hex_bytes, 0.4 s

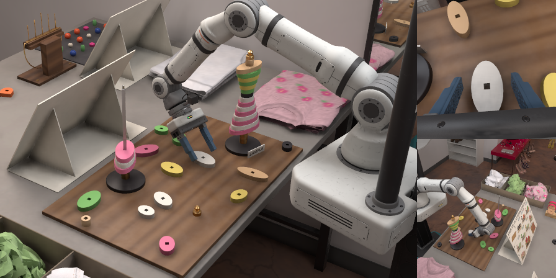R 29 1099 1712, 50 71 -49, -70 0 -71, 69. Camera 1144, 2 52 85, 100 -4 0

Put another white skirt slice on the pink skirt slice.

7B37F28537FB7FE7FDBD9
